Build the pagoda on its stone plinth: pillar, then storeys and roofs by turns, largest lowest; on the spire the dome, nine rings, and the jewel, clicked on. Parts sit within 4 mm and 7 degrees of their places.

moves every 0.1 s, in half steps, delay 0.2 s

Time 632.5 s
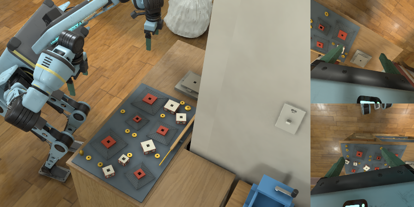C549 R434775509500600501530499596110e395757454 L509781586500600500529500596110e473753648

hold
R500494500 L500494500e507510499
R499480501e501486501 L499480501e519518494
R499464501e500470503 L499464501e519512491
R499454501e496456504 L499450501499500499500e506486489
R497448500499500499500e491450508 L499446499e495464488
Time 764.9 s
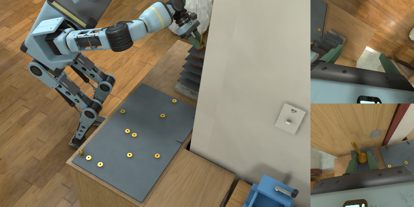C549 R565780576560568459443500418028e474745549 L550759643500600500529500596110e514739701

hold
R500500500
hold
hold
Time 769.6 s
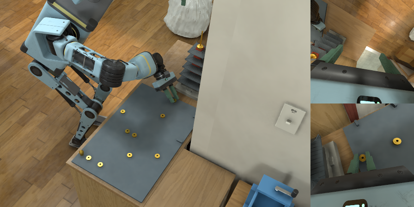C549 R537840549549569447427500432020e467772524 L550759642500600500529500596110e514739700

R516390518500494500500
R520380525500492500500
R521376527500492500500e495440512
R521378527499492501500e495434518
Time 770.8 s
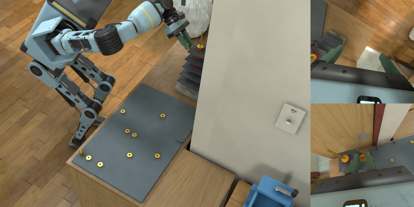C549 R554764570558569457440500420020e466737540 L550759642500600500529500596110e514738701

R530456543
R520474525501496499500
R512488513
R507494507
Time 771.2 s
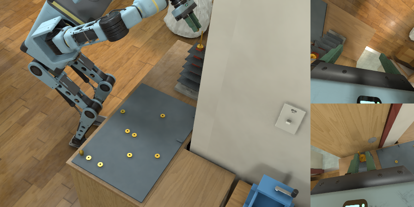C549 R559756578560568459443500418020e470734552 L550759643500600500529500596110e514738701

R503498506
hold
hold
hold
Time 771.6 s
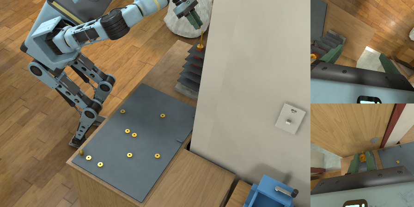C549 R560755580561568459444501417020e470734554 L550759642500600500529500596110e514738701

hold
R513500491
R525502483
R524506484
R515510489
R507512493
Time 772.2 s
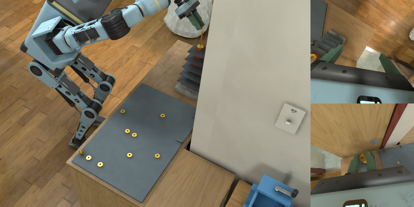C549 R563755577560568459444501417020e472735555 L550759642500600500529500596110e514738701

R503514497
hold
hold
hold
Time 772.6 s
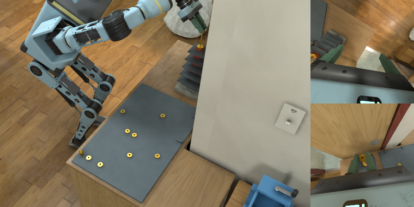C549 R565758576561568459444500417020e472737554 L550759642500600500529500596110e514738701

R499514501
R500530500
R500548500
R500560500
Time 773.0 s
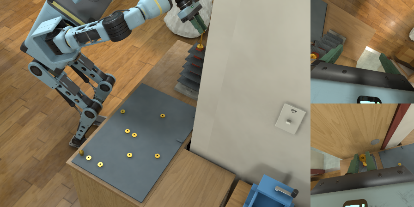C549 R565761576561568459444501417020e472738553 L550759643500600500529500596110e514738701

R500564497
R499558499
R500540500
R500524500
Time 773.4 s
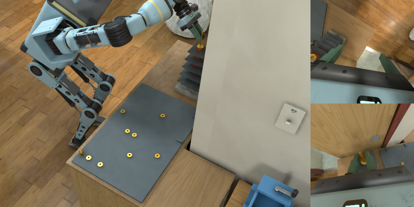C549 R565773576561568459444500417020e474743549 L550759642500600500529500596110e514738701

R500512500
hold
hold
R500500500500500500511
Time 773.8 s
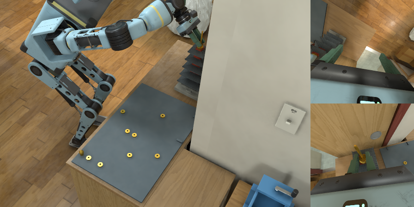C549 R565777576561568459444501417020e474744549 L550759643500600500529500596110e514738701

hold
hold
hold
hold
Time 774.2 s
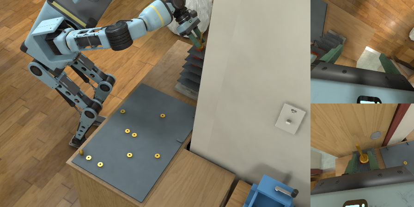C549 R565777576561568459444501417031e474744549 L550759642500600500529500596110e514738701

hold
R485496508
R468494518
R451500517500502500500e485482486
R437512508e480482475
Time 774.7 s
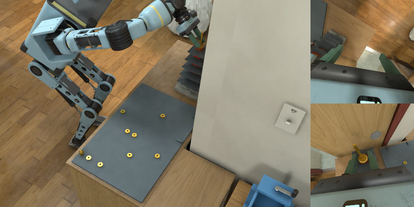C549 R563777577561568459444501417031e473743548 L550759642500600500529500596110e514738701

R422534479499506501500
R413554451500508500500
R419574430501510501500
R428582420501510501500
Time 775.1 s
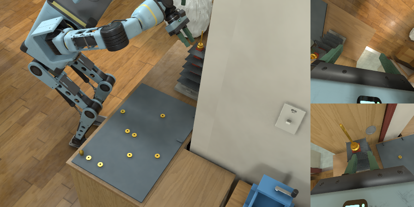C549 R547782576559568457441500419031e467742537 L550759643500600500529500596110e514738701

R440586412501510501500
R453586408500512503500e456538432
R463588404499512501500e458542441
R469588402500510500500e454548442
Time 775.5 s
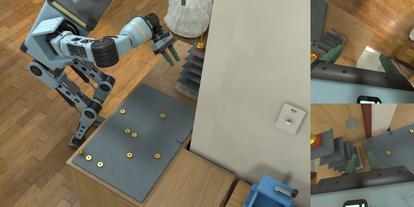C549 R533800558556569453435501424031e458751521 L550759642500600500529500596110e514739701

R471588402500510500500e452550446
R471588405500510500500e456548456
R475582421500508500500e462540467
R481576437500506500500
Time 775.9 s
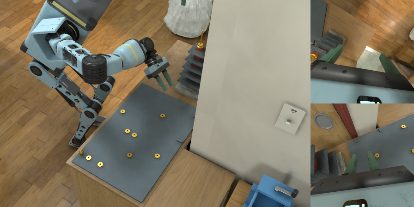C549 R526819537552569449429501429031e448761509 L550759642500600500529500596110e514738701

R488558463
R495538483
R499522496
R500512500
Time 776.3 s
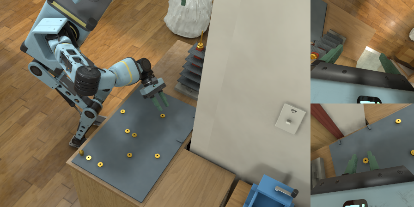C549 R522834526550569448427501432031e444768506 L550759642500600500529500596110e514738701

hold
hold
hold
R501516501
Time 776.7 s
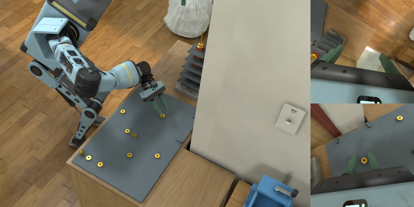C549 R522836526550569447427501432031e444769506 L550759642500600500529500596110e514738701

R501532501
R500540500
R500536500e510514505
R500526500e512504508
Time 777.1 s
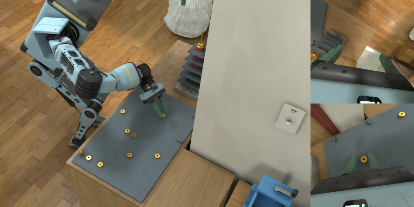C549 R522841526550569447427501432031e445772506 L550759642500600500529500596110e514738701

R501514501e505506503
Re500506500
hold
hold
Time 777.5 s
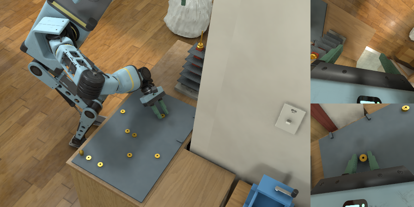C549 R522845526550569447427501432031e447773507 L550759643500600500529500596110e514738701

R499504499500500500481
hold
hold
hold
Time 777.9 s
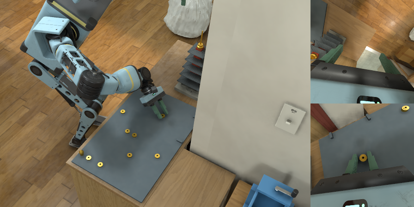C549 R522845526550569447427501432020e446773507 L550759643500600500529500596110e514738701

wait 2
R500488500501502501490
R501468501
R509438513500498500500
R520418528500496500500e508456509 Le500502500
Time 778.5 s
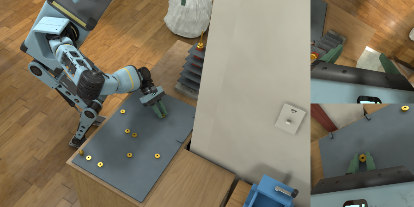C549 R522842526549569447426501432020e446772507 L550759642500600500529500596110e514738701

R532404544500494500500e523448522
R539398556500494500500e528444528
R543398560500494500500
R543398560499492501500
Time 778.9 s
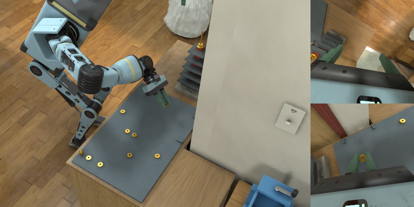C549 R528822535551569449429501429020e450761511 L550759643500600500529500596110e514739701

R545396562500492500500
R543398563500492500500e531448547
R543398563500492500500e530448551
R545398562499492499500e527450554
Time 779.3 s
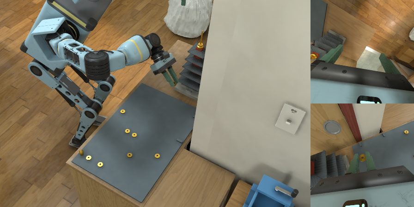C549 R538800548554569452434500425020e457751520 L550759642500600500529500596110e514739701

R545398562499492499500
R543398563500492497500
R543402566501492499500
R546406566500492500500
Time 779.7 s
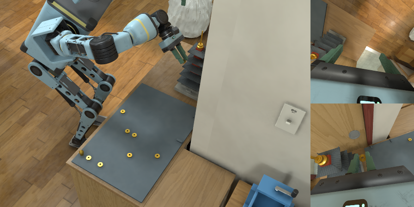C549 R548777562557568455438500421020e463741532 L550759642500600500529500596110e514739701

R545418565500492500500
R539434559499494499500
R529456541499496499500
R518474527
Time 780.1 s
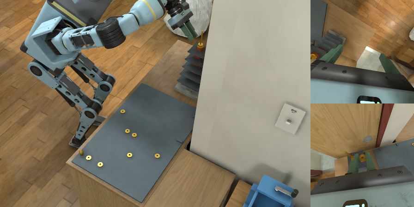C549 R557759576560568458442500418020e469735549 L550759643500600500529500596110e514739701

R511486515
R505494509
R503498503500498500500
hold
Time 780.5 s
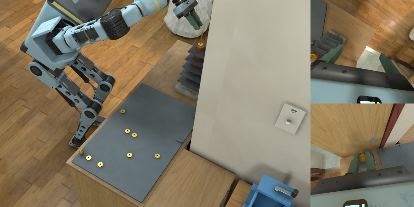C549 R560755580560568458443500418020e470734554 L550759642500600500529500596110e514739701

hold
R500500500
hold
hold
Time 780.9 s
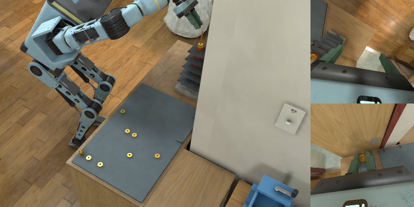C549 R560755580561568459444500417020e470734554 L550759642500600500529500596110e514739701

R513502491
R524504481
R522508483
R516510488
R509512495
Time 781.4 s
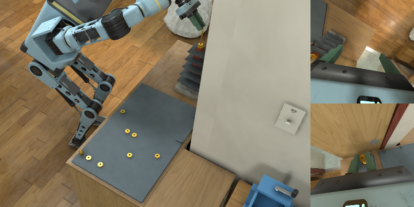C549 R564756577561568459444500417020e472735555 L550759642500600500529500596110e514739701

R501514499
hold
hold
R500500500
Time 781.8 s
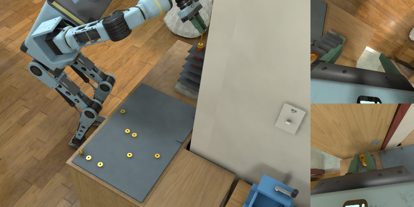C549 R565758576561568459444500417020e472737554 L550759642500600500529500596110e514739701

hold
R500502500
R500512500
R500528500
R500546500e502508490
R499556499e504514486
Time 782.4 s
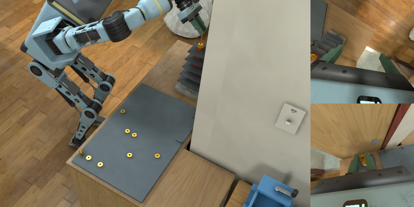C549 R565761576561568459444500417020e472738553 L550759642500600500529500596110e514739701

R499556499e505520485
R499550499
R500534500
R500520500
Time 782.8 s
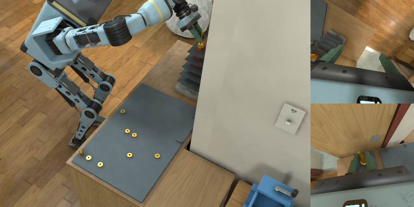C549 R565774576561568459444500417020e473741550 L550759642500600500529500596110e514739701

R500508500
hold
R499502499
hold
R500502500501502501500
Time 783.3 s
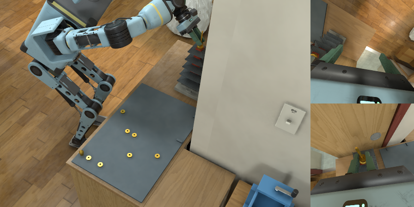C549 R565775576561568459444500417020e473742549 L550759643500600500529500596110e514739701

hold
hold
R500502500500498500511
hold
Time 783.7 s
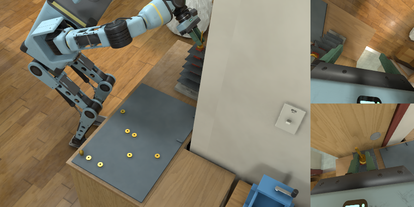C549 R565775576560568459443500418020e474742550 L550759643500600500529500596110e514739701

hold
hold
hold
hold
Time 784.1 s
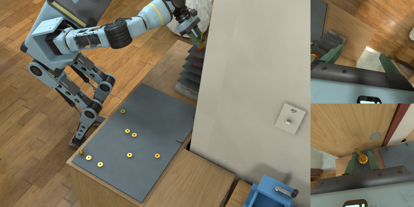C549 R565776576561568459444500417031e473743549 L550759642500600500529500596110e514739701

R488496508
R474492516
R461490513500502500500
R455492500500502500503
R459502467500502500500
